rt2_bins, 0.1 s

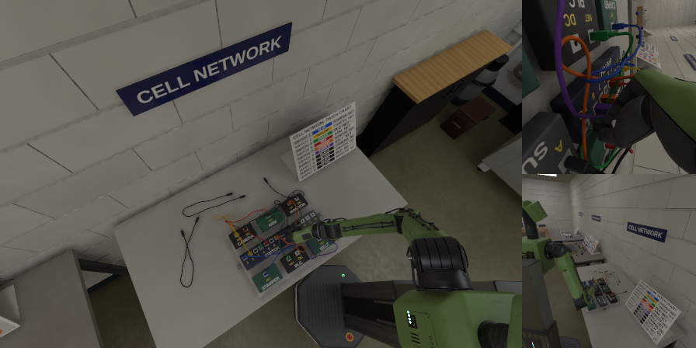R 385 -346 926, 51 -54 -67, 74 67 3, 1, tips 14 35 125, 16 57 126, 7 45 63, -10 43 56. Base. Camera 541 -81 2116, -1 -42 -91, -100 -3 2

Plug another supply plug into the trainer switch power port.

0 128 129 128 128 128 128 255 128 128 128 128 128 128 128 127 129 128 128 128 128 128 128
